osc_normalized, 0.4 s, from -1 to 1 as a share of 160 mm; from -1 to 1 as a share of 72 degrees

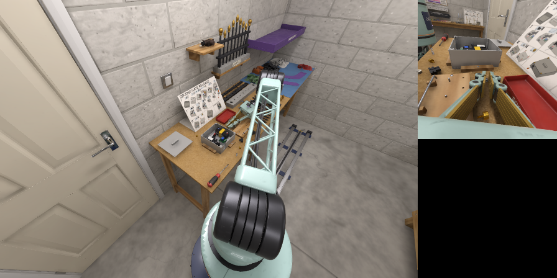R 475 -655 844, 28 87 -40, 95 -30 0, 8. Base. Head -51 47. Camera 30 149 1652, 43 -53 -73, -77 -63 0

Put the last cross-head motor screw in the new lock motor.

[0.000, 0.001, 0.059, -0.005, -0.004, 0.007, 1.00, 0.000, 0.000, 0.000, 0.000, 0.000]
